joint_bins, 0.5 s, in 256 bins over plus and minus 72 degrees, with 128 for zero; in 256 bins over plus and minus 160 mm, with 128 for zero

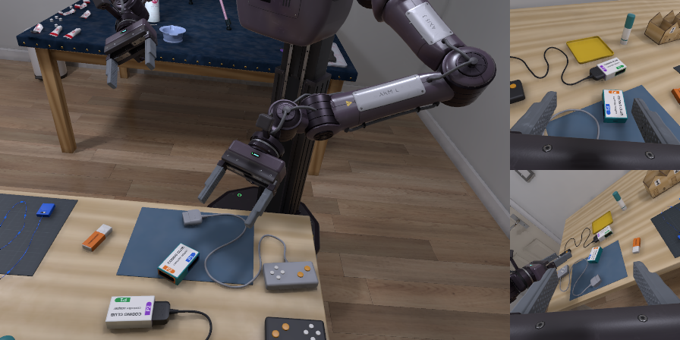R joints 17 62 -30 125 -27 -8 -82, 513 -89 246, 60 71 -36, 50 -69 -53, 90. L joints 36 63 -71 112 14 -50 -105, 588 256 125, 87 8 -48, 11 -99 2, 90. Torso joints 756. Camera 963 543 570, -67 -43 -60, -60 79 11

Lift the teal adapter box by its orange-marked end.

141 115 123 125 110 109 150 209 132 98 142 103 88 116 143 209 128
